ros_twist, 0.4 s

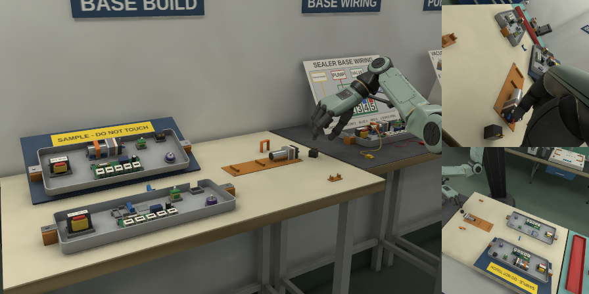R 562 -262 71, 40 -1 -92, 43 89 18, 33, tips 19 20 149, 20 92 150, 8 52 90, -14 49 79. Base. Camera 140 917 439, 54 -78 -31, -82 -57 -2

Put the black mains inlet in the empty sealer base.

twist: {linear: {x: 0.000, y: -0.011, z: -0.008}, angular: {x: -0.26, y: -0.27, z: 0.78}}
gripper: {position: 0.033}
thumb: {thumb_x: 0.000, thumb_y: 0.000, thumb_z: 0.000}
index: {index_x: 0.000, index_y: 0.000, index_z: 0.000}
middle: {middle_x: 0.000, middle_y: 0.000, middle_z: 0.000}
ring: {ring_x: 0.000, ring_y: 0.000, ring_z: 0.000}
cmd_vel: {linear: {x: 0.000, y: 0.000}, angular: {z: 0.000}}
